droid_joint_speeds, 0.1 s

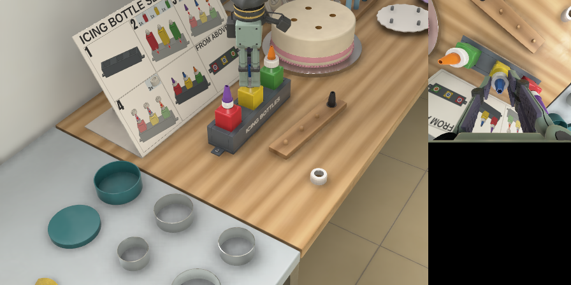R joints 25 110 -88 88 110 -93 35, 737 194 133, 0 0 -100, -48 88 0, 32. Torso joints 609. Base. Camera 176 1087 869, 45 -60 -66, -82 -56 -5

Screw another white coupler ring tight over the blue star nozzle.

[0.00, -0.03, 0.03, 0.00, -0.02, -0.02, 2.10, 0.79, -0.003, 0.000, 0.000, 0.00]
